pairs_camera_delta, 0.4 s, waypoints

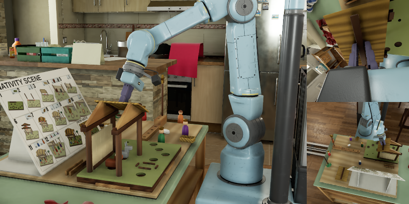R -94 -4 1114, -32 94 -14, 27 23 94, 16. Base. Camera 446, 0 -98 -21

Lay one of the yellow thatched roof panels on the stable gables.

position x=-1 y=-2 z=-2 rotation rx=+0.1 ry=+0.0 rz=+0.0 grip=+12 | base forward=+0 left=+0 turn_left=+0.0
